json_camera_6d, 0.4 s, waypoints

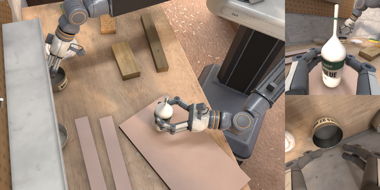R -325 -92 997, -50 65 57, 7 69 -72, 45, tips 0 -32 131, 12 30 132, -12 30 132. L 59 58 906, -99 -12 12, 16 -82 55, 42, tips 0 32 145, 12 -27 146, -12 -28 146. Camera 1780, 5 -53 -85
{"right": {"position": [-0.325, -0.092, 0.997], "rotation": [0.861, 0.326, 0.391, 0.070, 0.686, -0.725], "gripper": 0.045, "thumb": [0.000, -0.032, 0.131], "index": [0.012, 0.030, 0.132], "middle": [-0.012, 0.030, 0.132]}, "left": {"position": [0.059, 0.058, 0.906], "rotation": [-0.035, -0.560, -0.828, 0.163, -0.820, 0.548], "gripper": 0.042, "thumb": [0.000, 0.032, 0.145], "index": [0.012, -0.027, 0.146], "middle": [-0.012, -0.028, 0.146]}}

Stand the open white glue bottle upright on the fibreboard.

{"right": {"position": [-0.285, -0.118, 0.930], "rotation": [0.861, 0.325, 0.391, 0.070, 0.685, -0.725], "gripper": 0.050, "thumb": [0.000, -0.035, 0.131], "index": [0.012, 0.033, 0.133], "middle": [-0.012, 0.033, 0.132]}, "left": {"position": [0.060, 0.057, 0.906], "rotation": [-0.035, -0.561, -0.827, 0.163, -0.820, 0.549], "gripper": 0.026, "thumb": [0.000, 0.000, 0.133], "index": [0.012, 0.000, 0.136], "middle": [-0.012, -0.003, 0.137]}}
